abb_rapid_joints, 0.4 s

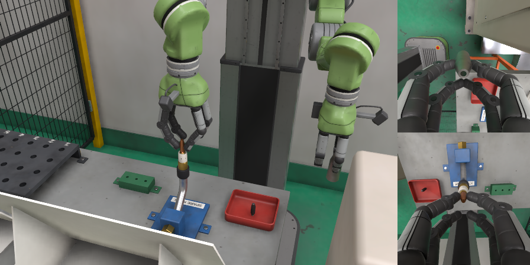R joints -19 2 86 20 128 137 -122, 534 -40 190, 0 0 -100, -1 -100 0, 8, tips 18 -12 147, 18 12 147, -18 12 147, -18 -11 147. L joints 8 -32 78 68 118 150 -70, 429 246 127, 0 0 -100, 100 0 0, 19, tips 18 16 145, 18 -19 145, -18 -4 145, -18 5 145. Torso joints 818. Base. Camera 1146 204 627, -80 -28 -54, -33 95 -1
T_ROB_R: MoveAbsJ [-19.2,2.0,85.6,20.0,128.0,137.1,-121.9], vmax, fine, tool0;
T_ROB_R: g_MoveTo 7.8;
T_ROB_R: Set_thumb [18.2,-11.8,147.1];
T_ROB_R: Set_index [18.4,12.0,147.2];
T_ROB_R: Set_middle [-18.4,11.9,146.8];
T_ROB_R: Set_ring [-18.4,-11.4,146.8];
T_ROB_L: MoveAbsJ [8.0,-32.1,77.6,68.2,117.9,150.4,-69.8], vmax, fine, tool0;
T_ROB_L: g_MoveTo 18.7;
T_ROB_L: Set_thumb [18.5,16.1,145.4];
T_ROB_L: Set_index [18.4,-18.6,145.1];
T_ROB_L: Set_middle [-18.4,-4.2,145.0];
T_ROB_L: Set_ring [-18.4,4.6,144.8];
Set_torso [817.7];
Set_base [0.0,0.0,0.0];

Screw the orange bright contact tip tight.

T_ROB_R: MoveAbsJ [-18.9,1.7,86.1,19.7,128.2,136.9,-130.1], vmax, fine, tool0;
T_ROB_R: g_MoveTo 0.0;
T_ROB_R: Set_thumb [18.3,-4.9,144.4];
T_ROB_R: Set_index [18.4,2.4,144.0];
T_ROB_R: Set_middle [-18.4,2.4,144.1];
T_ROB_R: Set_ring [-18.4,-2.5,143.9];
T_ROB_L: MoveAbsJ [7.9,-32.1,77.5,68.3,118.0,150.3,-69.7], vmax, fine, tool0;
T_ROB_L: g_MoveTo 4.0;
T_ROB_L: Set_thumb [18.5,-17.1,126.3];
T_ROB_L: Set_index [17.4,29.1,109.3];
T_ROB_L: Set_middle [-18.4,39.0,106.4];
T_ROB_L: Set_ring [-18.4,-38.5,106.3];
Set_base [0.1,0.2,0.0];
